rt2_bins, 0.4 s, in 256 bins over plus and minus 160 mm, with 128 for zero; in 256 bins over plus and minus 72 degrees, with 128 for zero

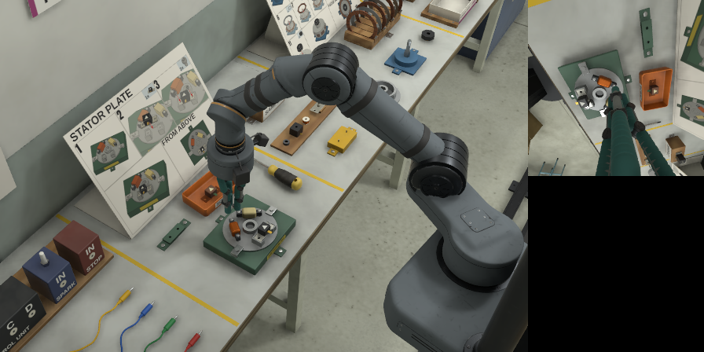R 588 133 98, 2 1 -100, 81 58 2, 11. Base. Camera -126 826 1274, 45 -51 -73, -74 -67 1

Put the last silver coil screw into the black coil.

0 71 134 125 128 128 131 238 128 128 128
